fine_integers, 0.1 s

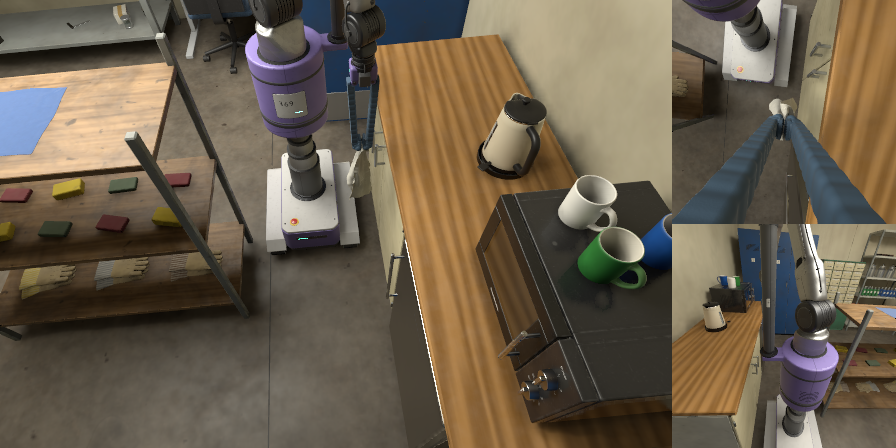R 415 246 951, -1 -1 -100, 0 100 -1, 2. Camera 1406 129 1933, -56 0 -83, 8 100 -5
41547,24633,95111,11,-31348,154,176

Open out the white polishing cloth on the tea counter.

41548,24646,95137,17,-31349,157,21
